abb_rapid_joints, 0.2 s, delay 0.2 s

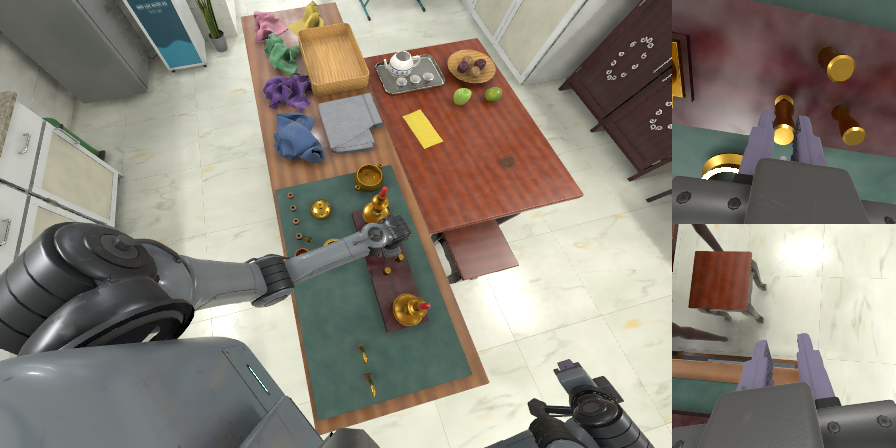R joints 1 -1 21 113 -6 -79 2, 509 -403 316, 54 -17 -82, -29 -96 0, 26. L joints 15 -4 -18 66 -1 -81 -11, 487 101 98, 0 0 -100, -50 -86 0, 21. Torso joints 669. Base. Camera 199 40 977, 25 26 -93, 72 -70 0
T_ROB_R: MoveAbsJ [0.7,-1.1,21.1,113.2,-6.5,-78.9,2.3], vmax, fine, tool0;
T_ROB_R: g_MoveTo 26.2;
T_ROB_L: MoveAbsJ [14.5,-4.3,-17.6,65.9,-1.4,-81.2,-10.8], vmax, fine, tool0;
T_ROB_L: g_MoveTo 21.1;
Set_torso [669.4];
Set_base [0.0,0.0,0.0];

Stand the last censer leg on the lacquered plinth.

T_ROB_L: MoveAbsJ [14.5,-4.4,-17.4,65.0,-1.5,-79.9,-10.9], vmax, fine, tool0;
T_ROB_L: g_MoveTo 0.0;
Set_base [-0.2,0.1,0.0];
